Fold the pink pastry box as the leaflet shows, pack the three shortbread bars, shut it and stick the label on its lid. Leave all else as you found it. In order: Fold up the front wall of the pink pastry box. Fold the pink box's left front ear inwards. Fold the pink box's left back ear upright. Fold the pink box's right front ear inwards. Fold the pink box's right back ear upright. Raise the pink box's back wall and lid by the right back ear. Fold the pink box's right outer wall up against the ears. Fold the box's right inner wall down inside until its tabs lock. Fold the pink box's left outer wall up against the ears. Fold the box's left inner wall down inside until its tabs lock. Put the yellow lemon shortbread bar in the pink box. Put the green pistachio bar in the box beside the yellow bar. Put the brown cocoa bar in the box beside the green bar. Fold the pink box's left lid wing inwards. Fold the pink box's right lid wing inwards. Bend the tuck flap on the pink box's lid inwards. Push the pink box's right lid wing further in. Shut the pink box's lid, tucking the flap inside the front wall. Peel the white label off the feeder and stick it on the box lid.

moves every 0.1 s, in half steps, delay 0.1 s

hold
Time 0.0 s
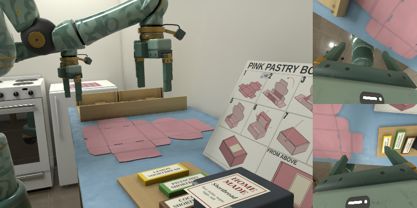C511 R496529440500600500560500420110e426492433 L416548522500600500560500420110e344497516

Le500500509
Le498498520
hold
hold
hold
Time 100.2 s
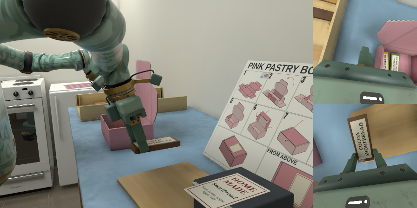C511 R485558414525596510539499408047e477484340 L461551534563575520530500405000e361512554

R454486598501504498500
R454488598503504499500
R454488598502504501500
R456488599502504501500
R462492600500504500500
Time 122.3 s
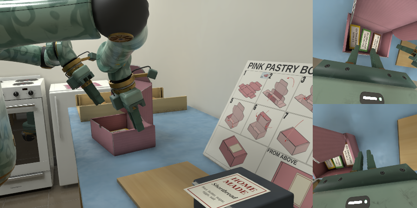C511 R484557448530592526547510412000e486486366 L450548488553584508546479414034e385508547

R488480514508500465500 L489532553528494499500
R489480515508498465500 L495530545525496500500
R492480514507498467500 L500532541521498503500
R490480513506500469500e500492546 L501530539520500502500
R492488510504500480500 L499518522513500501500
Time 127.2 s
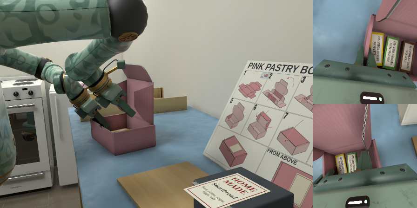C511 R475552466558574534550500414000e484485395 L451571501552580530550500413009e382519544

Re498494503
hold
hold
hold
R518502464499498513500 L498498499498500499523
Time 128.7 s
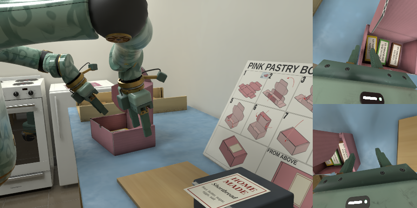C511 R488561445507597523550517415086e485487363 L451554497553581526550495414032e386509546

R503504499 L525434452479502497500
L523434451478502499500
L522432453476500498468
L524424470472502496500
L523418488468506496500
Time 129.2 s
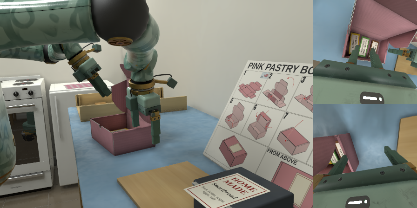C511 R489562445500598520550517415109e486488364 L457536485555583508549476416032e392500544

L523412497465506497500
L523414497467506498500
L529426493473506499500
L535440494481504501500
L539450496487504502500
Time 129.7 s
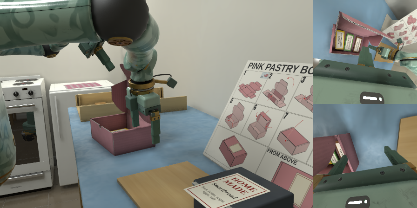C511 R489562445501598520550517415109e486488364 L464515483555581482544453424000e390495545

L537452495490504501500
L521470496494504499500
L505488498
hold
L499500502500498500500
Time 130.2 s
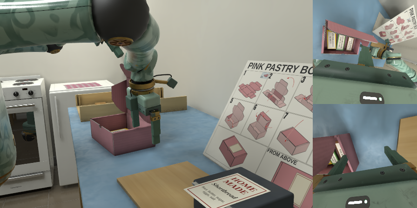C511 R489562445501598520550517415109e486488364 L470507483554581475543449426000e393492543

L500500500
L500500500500500500500
L498498499
R498500499 L505500498
R497508501 L544500499e529508477
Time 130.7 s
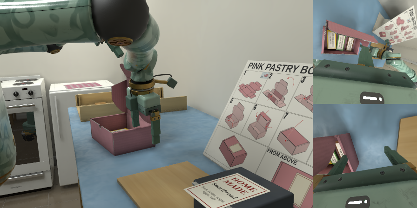C511 R489562445501598520550517415109e486488364 L471507483554581475543449426000e394492543

R496514500 L583508498e551514458
R498516499 L586540493e547530457
R498516499 L560568490e529546468
R498516499 L515560485e507542488
R499522497 L478538478
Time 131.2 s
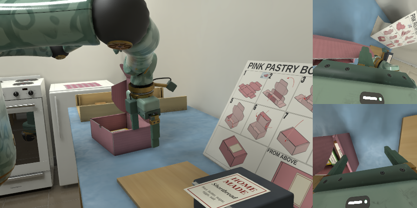C511 R488564445500598522550519416109e486489364 L486517480553581475543449426000e402500535

R499526497496502500500 L445526467
R499530497 L428528457
R500530496 L422536454
L426546456
L431556459
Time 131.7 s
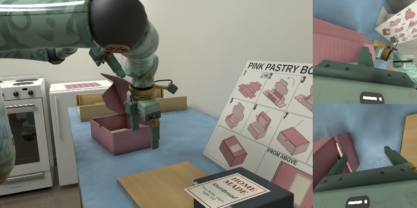C511 R488565445498597525549523416110e485491362 L468526470555580476543448426000e397504539

L438564463
L447570468e486552497
L454572472
L473546483
hold
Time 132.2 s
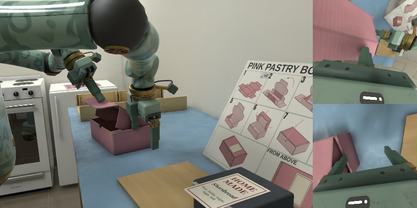C511 R488565445498597526549523416110e485491362 L455542462554580475543448426000e393516539

hold
hold
hold
L503502502
L504502505
hold
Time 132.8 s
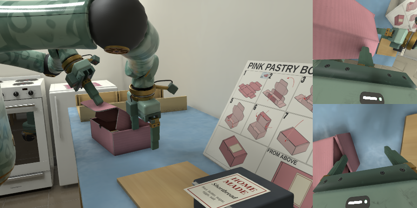C511 R488565445498597526549523416110e485491362 L455542462554580475543448426000e393516539

L504502505
hold
hold
L482528488495506509500
L462556474490512517500
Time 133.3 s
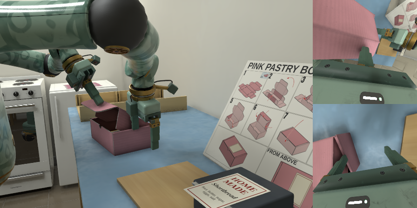C511 R488565445498597526549523416110e485491362 L454544462552581473543448426000e392517539

L462574474493512521500
L474580481498510520500
L488584489504506514500
L496582495507502508500
L500578500508500507500
